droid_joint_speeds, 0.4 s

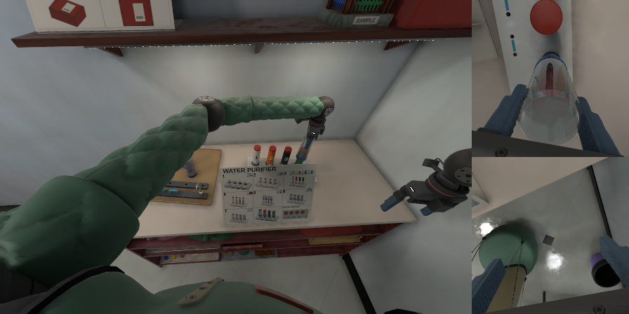R joints 102 99 -112 138 -100 84 -140, 438 -500 316, 0 0 -100, 0 -100 0, 110. L joints 79 -5 -93 63 81 -83 143, 824 -290 226, 0 0 -100, 97 -26 0, 56. Torso joints 861. Base. Head 7 47. Camera 142 0 819, 67 9 -74, 12 -99 -1

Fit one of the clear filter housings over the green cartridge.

[0.00, 0.00, 0.00, 0.00, 0.00, 0.00, 0.00, 0.00, -0.14, -0.04, -0.04, -0.12, -0.10, 0.10, -0.06, 0.62, 0.001, 0.000, 0.000, 0.000, 0.00, 0.00]
